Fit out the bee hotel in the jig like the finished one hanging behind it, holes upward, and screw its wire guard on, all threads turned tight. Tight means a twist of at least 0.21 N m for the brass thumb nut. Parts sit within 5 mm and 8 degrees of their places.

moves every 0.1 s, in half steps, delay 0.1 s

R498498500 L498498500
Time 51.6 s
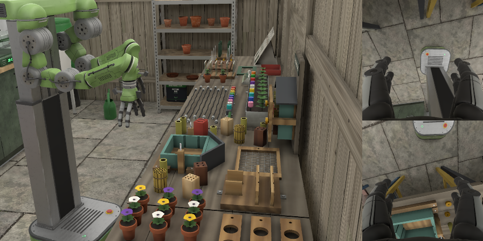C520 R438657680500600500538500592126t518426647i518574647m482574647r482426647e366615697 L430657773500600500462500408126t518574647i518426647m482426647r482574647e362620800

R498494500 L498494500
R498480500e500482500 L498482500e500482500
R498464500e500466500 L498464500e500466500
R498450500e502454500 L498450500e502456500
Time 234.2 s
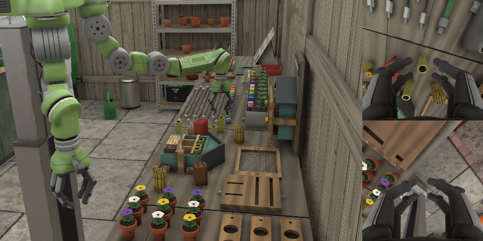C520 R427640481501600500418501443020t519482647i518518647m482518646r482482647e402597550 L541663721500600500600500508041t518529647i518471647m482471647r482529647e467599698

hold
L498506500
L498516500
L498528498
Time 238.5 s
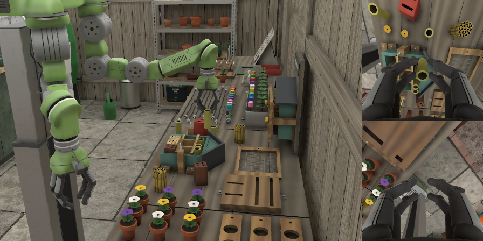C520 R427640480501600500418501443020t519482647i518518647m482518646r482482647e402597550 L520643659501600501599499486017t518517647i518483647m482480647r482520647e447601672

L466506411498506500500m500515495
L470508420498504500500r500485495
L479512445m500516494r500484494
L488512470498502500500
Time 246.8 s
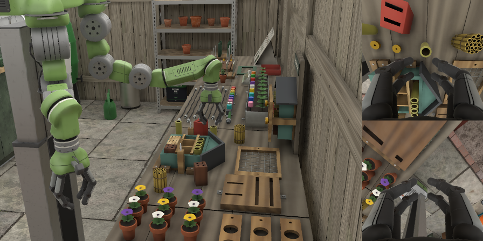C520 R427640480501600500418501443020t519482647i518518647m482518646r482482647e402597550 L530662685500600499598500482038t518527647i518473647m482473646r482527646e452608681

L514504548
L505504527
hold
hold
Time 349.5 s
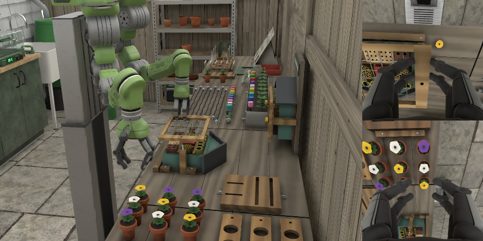C520 R461640532500600500401500517042t518471646i518529646m482529646r482471647e436601601 L495654677496600497516503599025t518520646i518479646m482479646r482520646e443613729

hold
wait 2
L499500504
L499502504
L498504502
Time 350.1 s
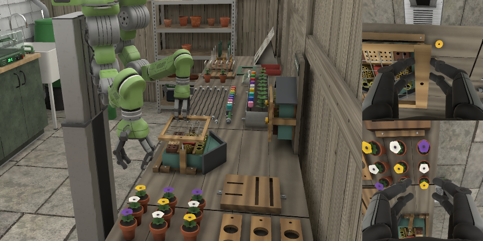C520 R461640532500600500401500517042t518471646i518529646m482529646r482471647e436601601 L495655677496600498517503599025t518520646i518479646m482479646r482520646e443613729

L498506502
L498508502
L498508502
L498508502
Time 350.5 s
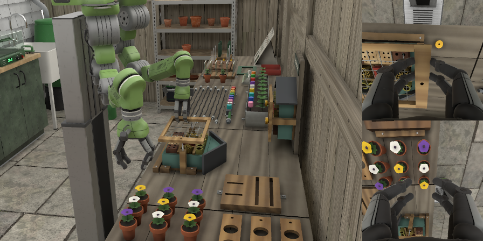C520 R461640532500600500401500517042t518471646i518529646m482529646r482471647e436601601 L495656677496600498517503599025t518520646i518479646m482479646r482520646e443615729

L498510502
L498512502
L498498502498500500500
hold
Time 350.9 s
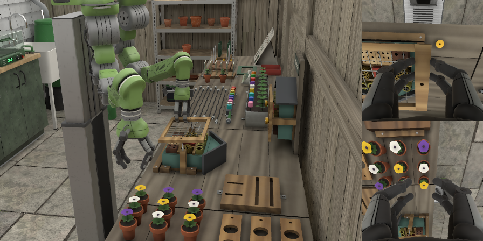C520 R460640532500600500401500517042t518471646i518529646m482529646r482471647e436601601 L495657677498600497517504599025t518520646i518479646m482479646r482520646e442615729

L500500502500500502500
hold
hold
hold
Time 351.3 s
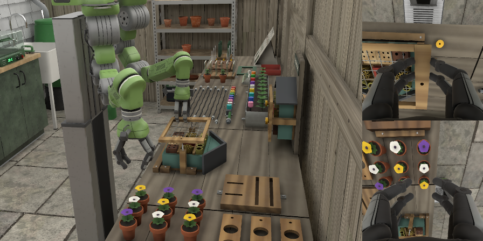C520 R461640532500600500401500517042t518471646i518529646m482529646r482471647e436601601 L495657677497600497517503599025t518520646i518479646m482479646r482520646e442615729

L498496502
L500490500
L501488494
L504488489500500502500
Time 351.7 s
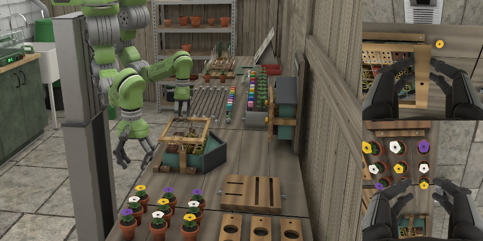C520 R461640532500600500401500517042t518471646i518529646m482529646r482471647e436601601 L495656677497600498517503599025t518520646i518479646m482479646r482520646e443614728

L504492487
L502494489498500500500
hold
L498498500
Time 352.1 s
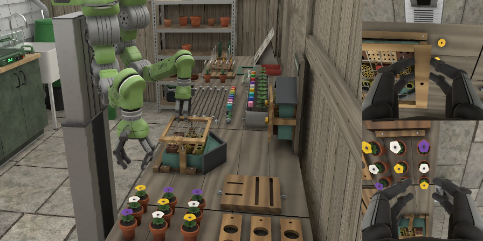C520 R461640532500600500401500517042t518471646i518529646m482529646r482471647e436601601 L496655674496600498517503599025t518520646i518479646m482479646r482520646e445613726

hold
hold
hold
L500502502
L500504502
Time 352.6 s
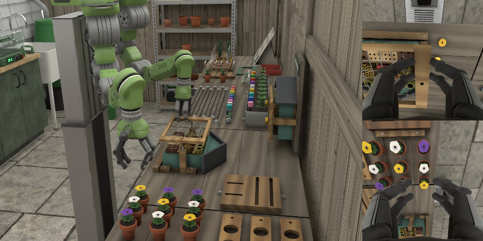C520 R461640532500600500401500517042t518471646i518529646m482529646r482471647e436601601 L496655674496600498517503599025t518520646i518479646m482479646r482520646e445614726

L498506502
L498508502
L498508502
L498508502
